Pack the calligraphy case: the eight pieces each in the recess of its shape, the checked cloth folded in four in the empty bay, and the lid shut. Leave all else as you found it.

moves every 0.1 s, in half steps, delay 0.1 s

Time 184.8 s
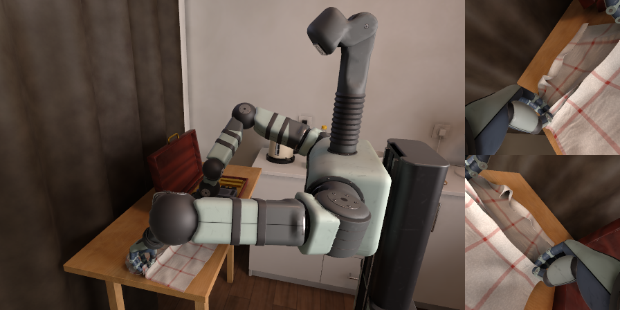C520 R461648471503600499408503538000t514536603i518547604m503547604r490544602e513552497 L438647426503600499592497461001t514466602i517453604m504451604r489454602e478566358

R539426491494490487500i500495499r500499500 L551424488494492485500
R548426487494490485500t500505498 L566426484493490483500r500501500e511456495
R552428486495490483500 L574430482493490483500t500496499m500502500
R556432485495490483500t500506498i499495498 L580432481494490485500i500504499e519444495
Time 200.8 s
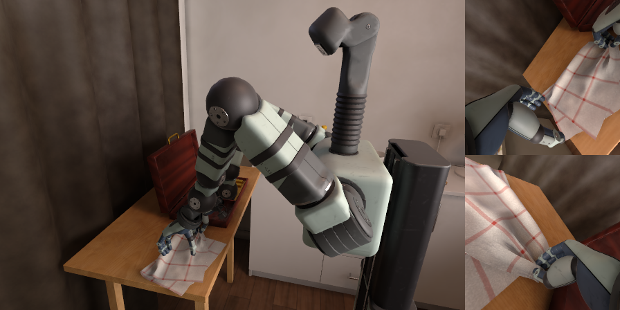C520 R473655475498600500401498513001t513534602i518548604m503549604r490546602e514539481 L465629418509600498594491467063t512499605i518423605m504423605r489422602e502520377

Rt501504499
R502500499500500500500m500499500r500499500
R504500499
Ri499495499m500499500r500499500
R506500498t501505499
Rm500499500r500499500
Rm500498499r500499500
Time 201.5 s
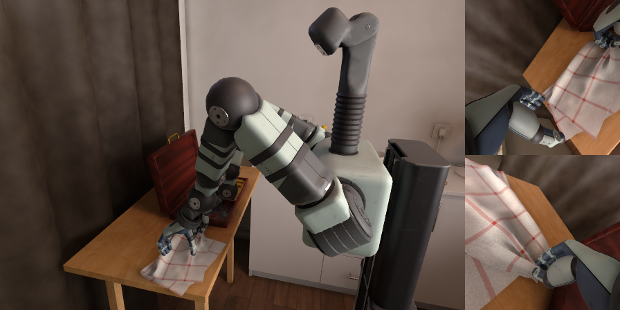C520 R473655475498600500401498513000t513534603i517547605m503547604r490544602e514539481 L465629418509600498594491467063t512499605i518423605m504423605r489422602e502520377

R502500501t501506498i500494498r500498500
hold
R502500499499500498500
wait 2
R498478501501500502500
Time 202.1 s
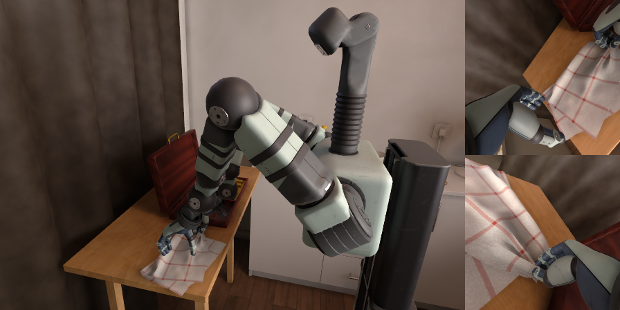C520 R473655475498600500401499513000t513535603i518547605m503546604r490542602e515539481 L465629418509600498594491467063t512499605i518423605m504423605r489422602e502520377

R494454500501502504500
R484438500501502504500
R475434500501504504500
R455436504502504506500
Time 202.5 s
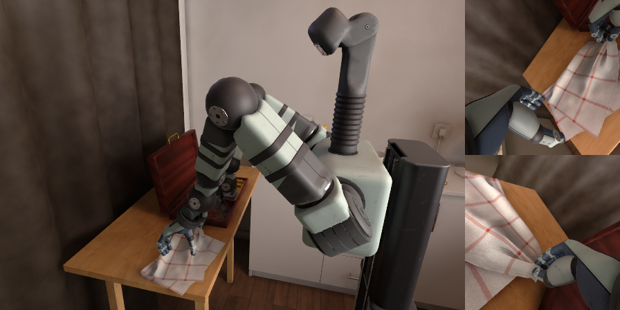C520 R471647475497600500401497514000t513535603i518547605m503546604r490542602e518532481 L465629418509600498594491467063t512499605i518423605m504423605r489422602e502520377

R437444505502504506500
R424460508502504508500
R416476512503504512500
R415498517504502515500
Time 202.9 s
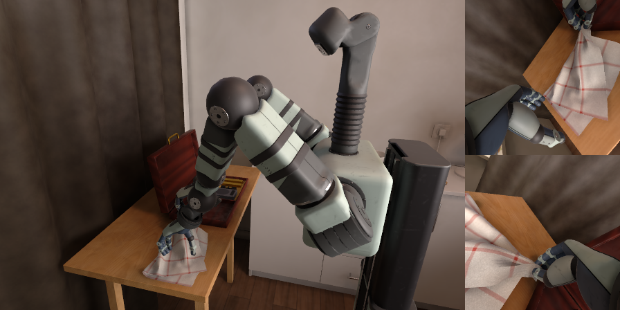C520 R458635476492600501402492517000t513535603i518547605m503546604r490542602e521528479 L465629418509600498594491467063t512499605i518423605m504423605r489422602e502520377

R420516519503502520500
R429526519504502522500
R439530519503502520500
R450532516502500516500
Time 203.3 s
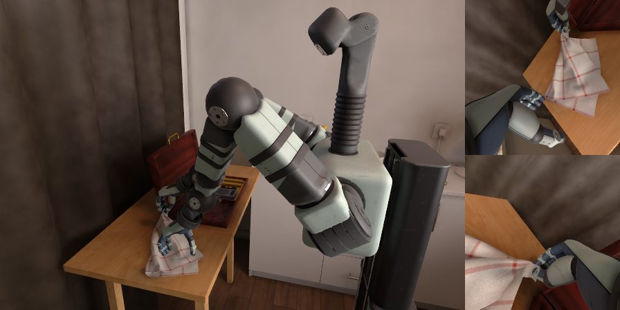C520 R440638480479598505404479519000t513535603i518547605m503546604r490542602e515538479 L465629418509600498594491467063t512499605i518423605m504423605r489422602e502520377

R458532513504500514500
R464534512503500512500
R468536511501500512500
R472534512501500510500
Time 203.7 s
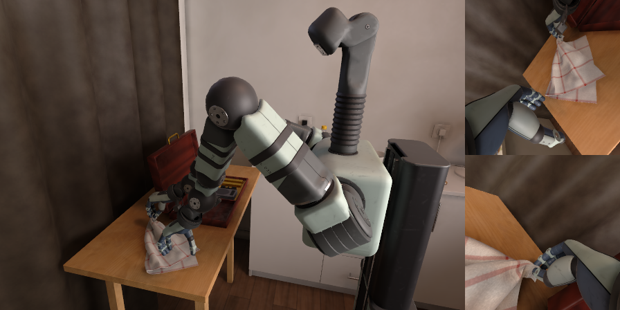C520 R429645484470595507407469518000t513535603i518547605m503546604r490542602e509550480 L465629418508600498594491467063t512499605i518423605m504423605r489422602e502520377

R476526511502500508500
R487514506502500506500
hold
hold
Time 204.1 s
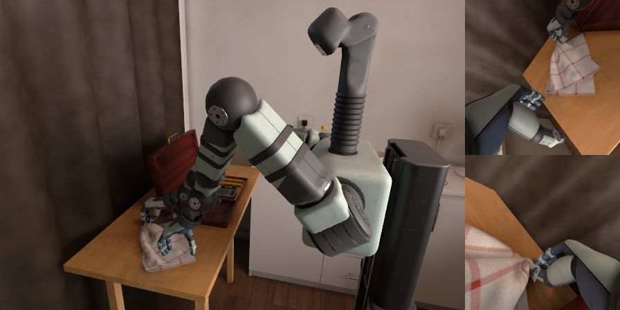C520 R423651486464593507409463518000t513535603i518547605m503546604r490542602e507559480 L465629418509600498594491467063t512499605i518423605m504423605r489422602e502520377

hold
R502498499
hold
Le485512481
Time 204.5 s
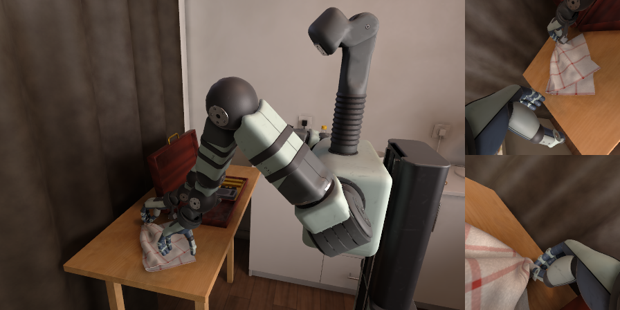C520 R423651486464593507409463518000t513535603i518547605m503546604r490542602e507559480 L465629418509600498594491467063t512499605i518423605m504423605r489422602e502520377

Le471524462
Le468530457
Lm500501500r500501500e469530463
R502498499499502496500 L502502506501492502500t500497500i500501500e479524491
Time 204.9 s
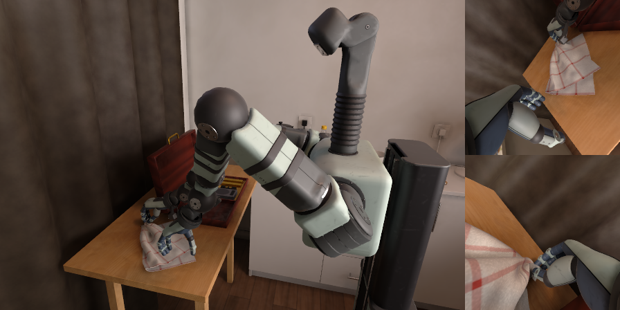C520 R423651485464593507409463518000t513535603i518547605m503546604r490542602e507559480 L465629418509600498594491467063t512499605i518423605m504423605r489422602e497524370

R502498499498502492500 L499506513499484502500t500499500i499500500
R500498500497502488500 L499512521499476502500t500498500i500501500
R500496500496502486500 L499516527499468504500t500501500
R499498498496502485500 L499518527499464504500t500501500
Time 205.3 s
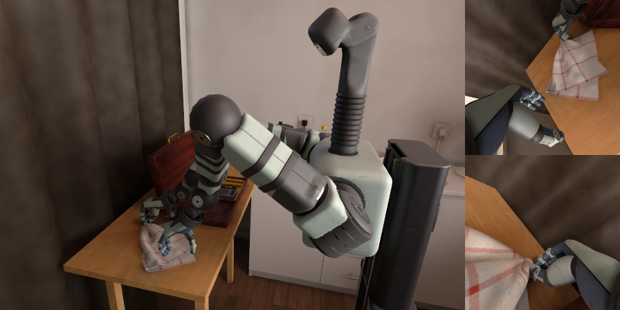C520 R423651485470595506407469520000t513535603i518547605m503546604r490542602e507559480 L464631421507600499598493480061t513497605i517423605m504423605r489423602e495527374

R499498496497502482500 L499518525497462505500t500501500
R499498496497502482500 L497516526497462505500
R499496498496502485500 L497518526499464504500e495536559
R501498498496502486500 L499518527499464504500e493542552
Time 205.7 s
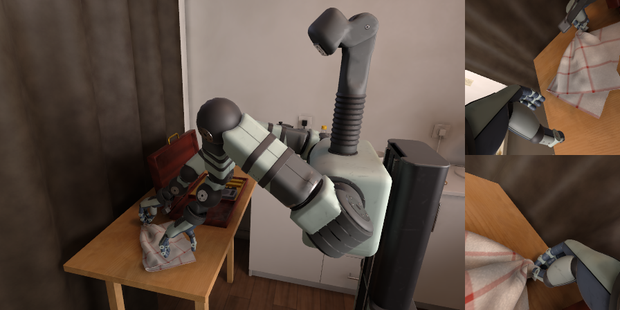C520 R423651485483598504404482522000t513535603i518547605m503546604r490542602e507559480 L463635427504600499600496509062t512498605i518424605m504423605r489423602e496531390

R501498498497502490500 L499518525499464504500
R501498498 L497518526499464504500
L497516526497464505500
L497516526497464505500
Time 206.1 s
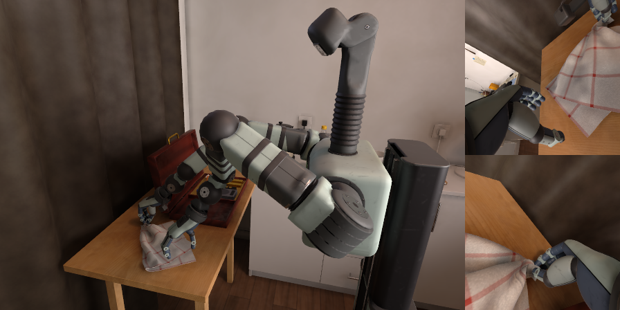C520 R423651484489599503403488523000t513535603i518547605m503546604r490542602e507559479 L462639433501600500593499536062t512498605i518424605m504423605r489423602e496539402

L496518524499466504500
L499514519499472504500
L499510513499480504500
L502504506501488502500
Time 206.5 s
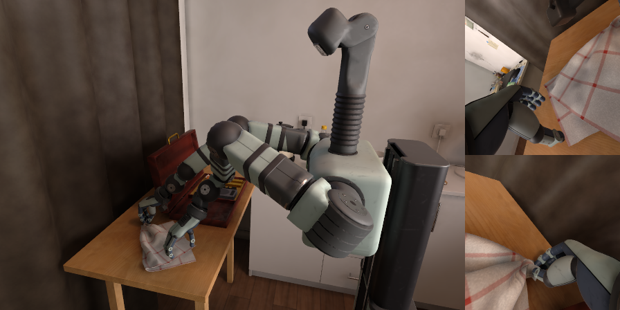C520 R423651485488599503403488523000t513535603i518547605m503546604r490542602e507559479 L461643438498600498583502556062t512498605i518424605m504423605r489423602e499548412

hold
hold
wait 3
L499498498
hold
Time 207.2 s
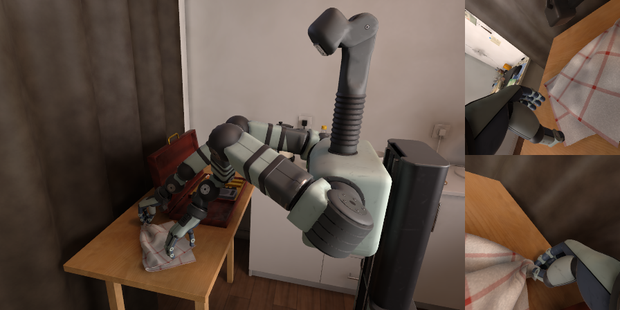C520 R423651485488599503403488523000t513535603i518547605m503546604r490542602e507559479 L461643438498600499581502559062t512498605i518424605m504423605r489423602e499550414

hold
L503514497
L506528498
L506534498
